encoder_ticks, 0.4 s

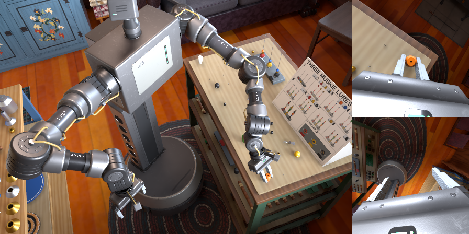R joints -41 122 21 131 -56 3 149, 366 -430 240, 0 0 -100, 0 -100 0, 110. L joints 71 7 -101 62 -45 -31 -54, 681 56 52, 51 -9 -86, -17 -99 0, 25. Torso joints 806. Base. Camera 857 -604 1355, -44 41 -80, 76 64 -9
1586,3441,2285,3539,1407,2085,3746,110,2861,2128,901,2752,1538,1700,1436,25,806,0,0,2048

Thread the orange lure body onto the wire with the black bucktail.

1587,3442,2286,3541,1407,2085,3748,110,2895,2203,931,2901,1461,1655,1507,22,806,0,0,2048
